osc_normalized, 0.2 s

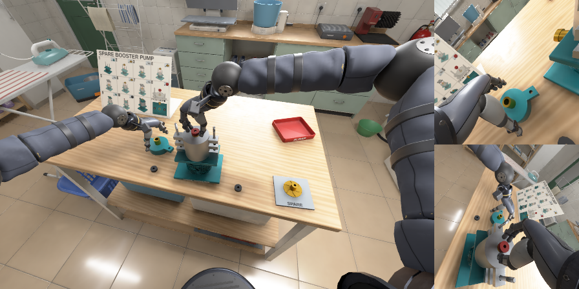R 540 17 209, 0 0 -100, 64 77 0, 33, tips 16 23 124, 24 71 126, 7 71 126, -10 40 65, -22 40 57. L 665 193 57, 0 0 -100, -84 55 0, 96, tips 15 12 123, 21 -105 124, 4 -106 125, -13 -106 122, -27 -101 104. Base. Head -6 48. Camera 129 -9 586, 67 -7 -74, -11 -99 0

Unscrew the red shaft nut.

[-0.005, -0.001, 0.000, -0.001, 0.002, -0.483, 0.30, 0.000, 0.000, 0.000, 0.000, 0.000, 0.000, 0.000, 0.000, 0.000, 0.000, 0.000, 0.011, 0.000, 0.000, 0.000, 0.000, 0.000, 0.000, 0.000, 0.000, 0.000, -1.00, 0.000, 0.000, 0.000, 0.000, 0.000, 0.000, 0.000, 0.000, 0.000, 0.000, 0.000, 0.000, 0.000, 0.000, 0.000, 0.000, 0.000, 0.000, 0.000, 0.000]
